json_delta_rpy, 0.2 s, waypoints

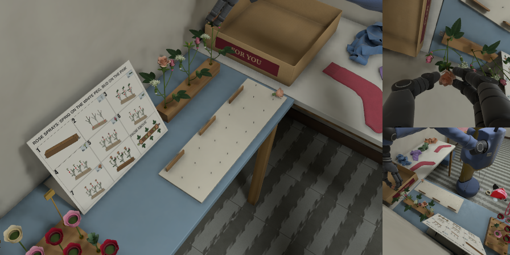R 220 -1187 274, 39 -26 -88, 60 80 3, 26, tips 0 -25 176, 15 23 178, -15 24 178. Base. Camera 730 -60 1183, -22 -58 -78, -94 35 0

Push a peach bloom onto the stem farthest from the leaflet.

{"arm": {"position": {"x": 2.3, "y": 2.7, "z": -1.2}, "rotation": {"roll": -2.2, "pitch": 2.6, "yaw": 0.0}, "grip": 0.07, "thumb": {"thumb_x": 0.0, "thumb_y": 3.0, "thumb_z": -1.0}, "index": {"index_x": 0.0, "index_y": -0.7, "index_z": -0.4}, "middle": {"middle_x": 0.0, "middle_y": -1.7, "middle_z": -0.3}}}
